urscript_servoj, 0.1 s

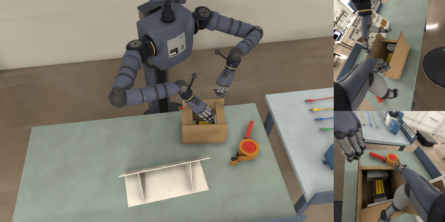R joints 95 53 -105 129 60 -55 73, 437 -103 981, -17 18 -97, 94 31 -11, 96, tips 15 -36 107, 21 129 108, 4 130 109, -13 130 105, -30 124 85. L joints 67 45 -65 122 83 -77 -3, 408 87 1003, -5 14 -99, -23 96 15, 65, tips 15 -7 124, 21 -87 125, 4 -87 125, -12 -87 121, -27 -89 109. Torso joints 723. Base. Camera 1159 -823 2273, -51 35 -79, 62 79 -4
servoj([1.6528, 0.9201, -1.8321, 2.2545, 1.0549, -0.9651, 1.2740]) # right
rq_move(0) # right
set_thumb([0.015, -0.036, 0.107]) # right
set_index([0.021, 0.129, 0.108]) # right
set_middle([0.004, 0.130, 0.109]) # right
set_ring([-0.013, 0.130, 0.105]) # right
set_little([-0.030, 0.124, 0.085]) # right
servoj([1.1672, 0.7801, -1.1413, 2.1376, 1.4405, -1.3427, -0.0601]) # left
rq_move(83) # left
set_thumb([0.015, -0.007, 0.124]) # left
set_index([0.021, -0.087, 0.125]) # left
set_middle([0.004, -0.087, 0.125]) # left
set_ring([-0.012, -0.087, 0.121]) # left
set_little([-0.027, -0.089, 0.109]) # left
set_torso([0.723])
set_base([0.000, 0.000, 0.0000])

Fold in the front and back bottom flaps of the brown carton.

servoj([1.6518, 0.9090, -1.8449, 2.2201, 1.0621, -0.9025, 1.1089]) # right
set_thumb([0.015, -0.035, 0.107]) # right
set_little([-0.030, 0.125, 0.084]) # right
servoj([1.1050, 0.8109, -1.1794, 2.2276, 1.3734, -1.3198, -0.0596]) # left
rq_move(84) # left
set_thumb([0.016, -0.007, 0.124]) # left
set_base([0.000, 0.000, 0.0001])
